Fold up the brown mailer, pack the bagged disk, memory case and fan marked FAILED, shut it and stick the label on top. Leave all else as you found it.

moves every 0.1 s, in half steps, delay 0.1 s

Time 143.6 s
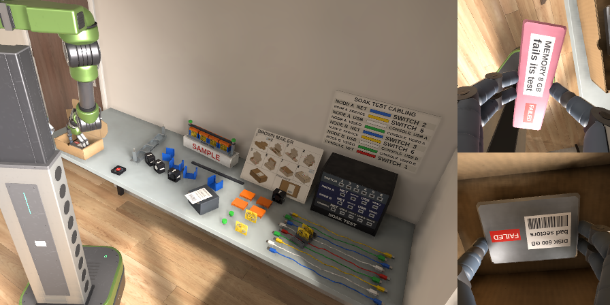C533 R293781685504600508589500455105t500436646i512558647m488558647e349693605 L268745641500600500581500559037t500527645i512474646m488473646e254691545

Rt500498500i500502500m500502500
R501498498t500497500i500503500m500503500
Rt500496500i500504500m500504500 Lt500489498m500512497
Rt500496500i500507500m500507500
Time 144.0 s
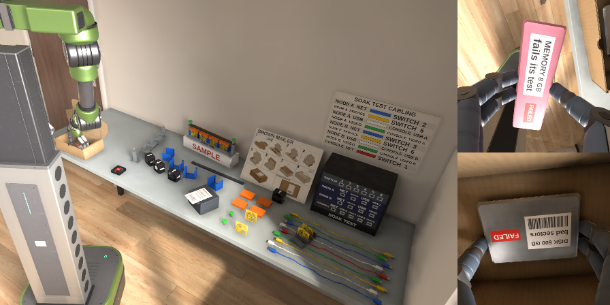C533 R293783685504600508589500455112t500433646i512562647m488562647e348692606 L268745641500600500581500559037t500527645i512474646m488473646e254691545

Rt500499500
hold
hold
R501458498
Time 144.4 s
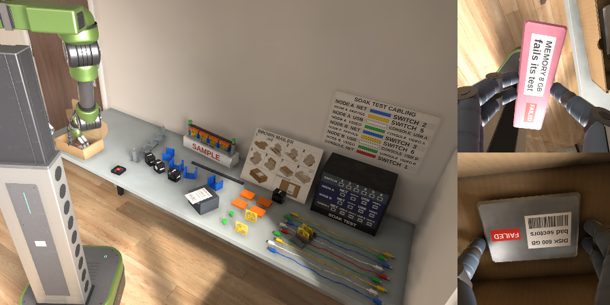C533 R293783685504600507589500455120t500431646i512568647m488568647e348692606 L268745641500600500581500559037t500528646i512475646m488473646e254691545

R501416498
R501378498
R506366494
R525370472502498501500
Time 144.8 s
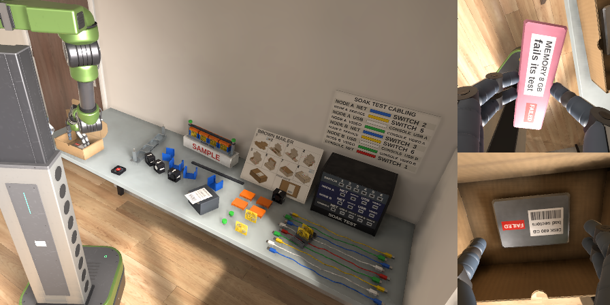C533 R293768685503600508589501455120t500431646i512568647m488568647e351694601 L268745641500600500581500559037t500528646i512475646m488473646e254691545

R552380449506496502500 L505500506
R583404417511490504500 L525514541500494500500
R607426399517488505500 L551528585500488500500
R630448394521484507500 L571540621500484500500
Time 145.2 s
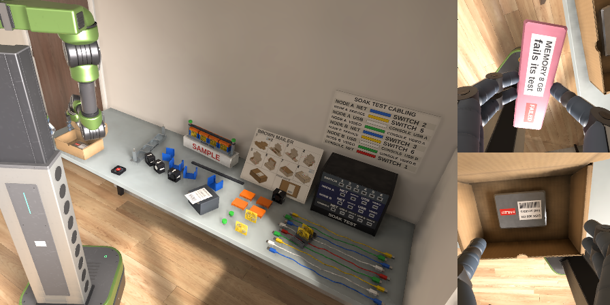C533 R300753678502599512590503457120t500431646i512568647m488568647e357696592 L269746644500600500580500560037t500528646i512475646m488473646e253692546

R644462403523482507500 L581546636502480501500
R658474424524482510500 L583548643502478501500
R667482441524482510500 L583548642502478501500
R672486460524484510500 L578542633503480499500
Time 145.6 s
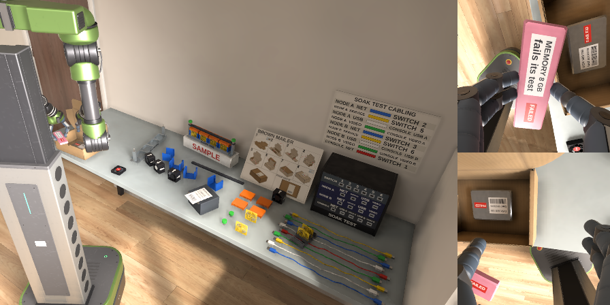C533 R322747664495597523594512467120t500431646i512568647m488568647e369696567 L281754665500600499573501568037t500528646i512475646m488473646e252697566

R664488472521486507500 L568536616503484499500
R620490485515490505500 L548524580503488499500
R569494492 L526514544
R528498496504498499500
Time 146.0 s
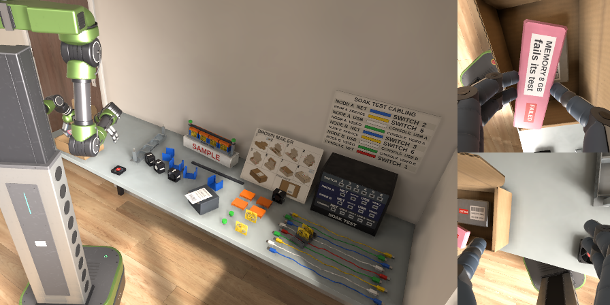C533 R346745660489594533595520476120t500431646i512568647m488568647e362693551 L292759683500600500567500574037t500528646i512475646m488474646e256697587

R508500496 L501500503
hold
hold
hold
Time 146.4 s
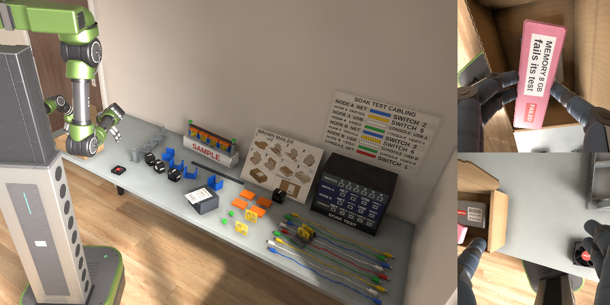C533 R347745660489594534595519476120t500431646i512568647m488568647e361693551 L292759683500600500566500575037t500528646i512475646m488474646e256697587

hold
L505528512
L510556522
L510584522
L507592517
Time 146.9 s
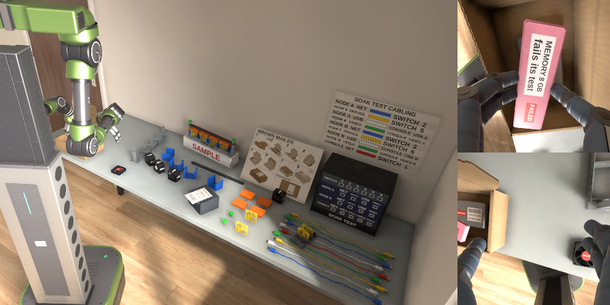C533 R347745660490594534595519476120t500431646i512568647m488568647e361693551 L292763685500600500566500575037t500528646i512475646m488474646e257697589

L504586508
L501568503500500500500t500490498i500507498m500508498
L501544498t500497499i500502499m500503499
Lt500501500i500499500m500499500
